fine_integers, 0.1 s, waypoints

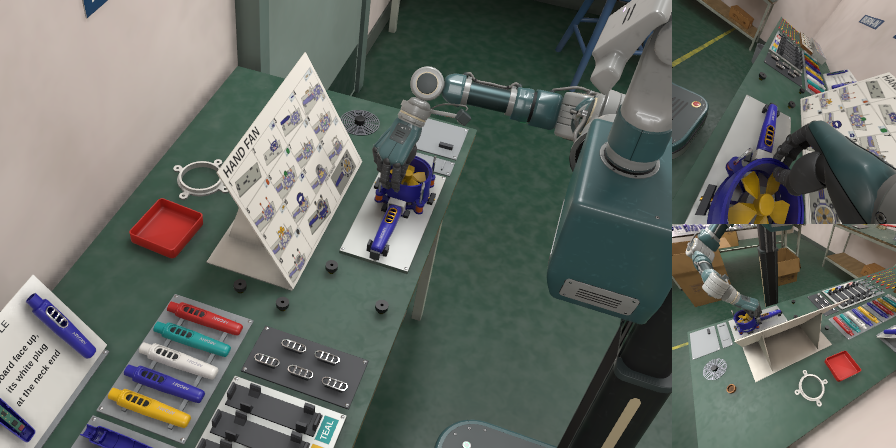R 438 -314 825, 1 3 -100, 25 97 3, 3, tips 15 37 124, 24 55 125, 6 55 125, -10 43 56, -22 42 51. Base. Camera 175 903 1963, 21 -66 -72, -93 -35 5
43809,-31447,82518,3991,31097,486,282,1520,3681,12393,2433,5464,12507,575,5463,12517,-998,4330,5562,-2202,4198,5058,0,0,0

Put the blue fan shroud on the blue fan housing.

43788,-31444,82442,4118,31073,448,365,1425,3638,12384,2436,5622,12508,543,5576,12512,-995,4275,5588,-2166,4199,5050,-7,23,-1
